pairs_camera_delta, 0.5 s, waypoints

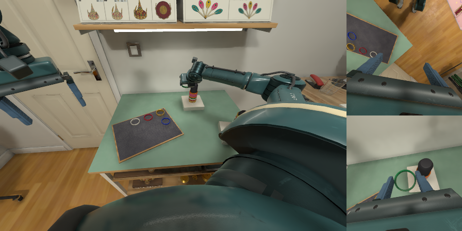R 82 -200 718, -13 -1 99, 99 -11 12, 58. L -317 -15 313, 0 73 68, -78 42 -45, 110. Base. Head -38 43. Camera 1353, 0 -73 -68

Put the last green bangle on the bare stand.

R: position x=+63 y=-40 z=+40 rotation rx=+0.3 ry=+5.2 rz=+5.0 grip=-4 | L: position x=+0 y=+0 z=+0
